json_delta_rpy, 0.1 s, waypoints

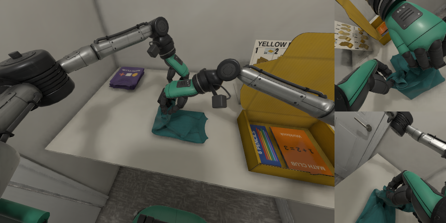R 437 79 150, 0 25 -97, 0 97 25, 0, tips 16 44 122, 21 58 126, 4 57 124, -13 53 121, -27 54 109. L 569 81 149, -2 21 -98, -1 98 21, 0, tips 17 -45 121, 21 -60 125, 5 -59 124, -13 -56 122, -28 -58 109. Base. Head 11 39. Camera 149 18 470, 66 15 -74, 20 -98 -3

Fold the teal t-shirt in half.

{"right": {"position": {"x": -0.4, "y": -33.2, "z": -19.5}, "rotation": {"roll": 4.3, "pitch": 0.4, "yaw": 0.0}, "thumb": {"thumb_x": 1.3, "thumb_y": 14.6, "thumb_z": -6.3}, "index": {"index_x": 0.0, "index_y": -12.1, "index_z": -4.3}, "middle": {"middle_x": 0.3, "middle_y": -4.6, "middle_z": -2.0}, "ring": {"ring_x": 0.0, "ring_y": 0.9, "ring_z": 1.0}, "little": {"little_x": 0.2, "little_y": 0.9, "little_z": 0.0}}, "left": {"position": {"x": -0.4, "y": -33.1, "z": -18.3}, "rotation": {"roll": 3.9, "pitch": 0.0, "yaw": 0.0}, "thumb": {"thumb_x": 0.6, "thumb_y": -9.8, "thumb_z": -4.2}, "index": {"index_x": -0.5, "index_y": 9.5, "index_z": -3.3}, "middle": {"middle_x": -0.7, "middle_y": 3.2, "middle_z": -1.1}, "ring": {"ring_x": 0.0, "ring_y": 0.1, "ring_z": 0.0}, "little": {"little_x": 0.1, "little_y": 0.0, "little_z": 0.0}}, "base": {"forward": -0.2, "left": 0.2, "turn_left": 0.0}, "head": {"pan": 0.6, "tilt": -0.2}}
